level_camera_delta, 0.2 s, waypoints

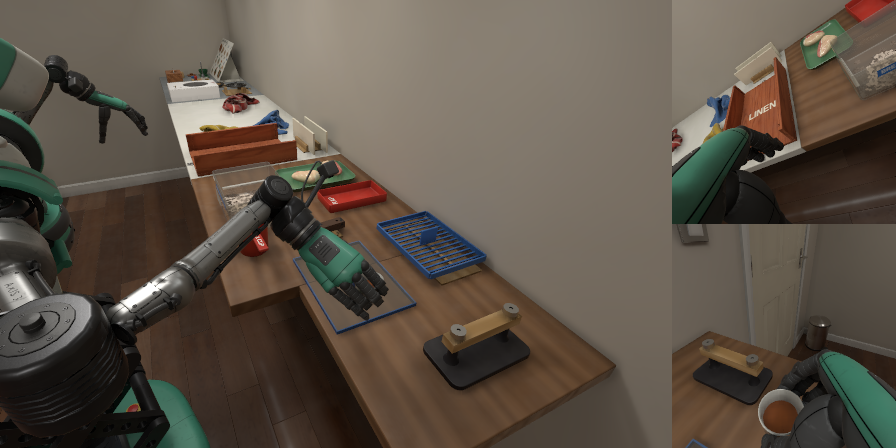R 60 418 473, 51 83 23, 52 -8 -85, 39, tips 15 16 124, 21 70 125, 3 70 125, -12 63 122, -28 90 109. L -637 358 1074, 0 100 0, -76 0 -65, 96, tips 15 12 123, 21 -106 124, 4 -106 125, -13 -107 122, -28 -104 102. Base. Camera 560, 0 53 85, 100 0 0

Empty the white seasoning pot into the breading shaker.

R470501554497483501485t501514498i500492498m500495498r500500500l500500500 L500500500 B500500500
